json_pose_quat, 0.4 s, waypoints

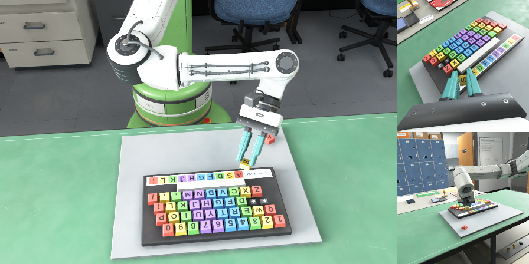R 808 22 86, 53 -47 -71, -66 -75 0, 20. Base. Camera 1290 -222 722, -67 18 -72, 26 97 0
{"arm": {"position": [0.808, 0.022, 0.086], "rotation": [0.135, 0.864, -0.327, 0.358], "gripper": 0.020}, "base": [0.000, 0.000, 0.000]}

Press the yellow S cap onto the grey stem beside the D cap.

{"arm": {"position": [0.867, 0.014, 0.086], "rotation": [0.245, 0.707, -0.593, 0.296], "gripper": 0.015}}
